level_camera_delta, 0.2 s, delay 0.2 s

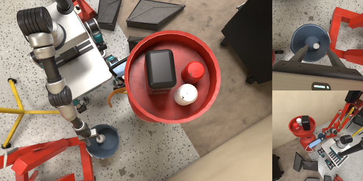R -349 1567 -129, 5 95 -32, -96 -3 -26, 86. Camera 1963, -1 99 16, 100 1 0

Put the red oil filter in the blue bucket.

R500456500500500500500
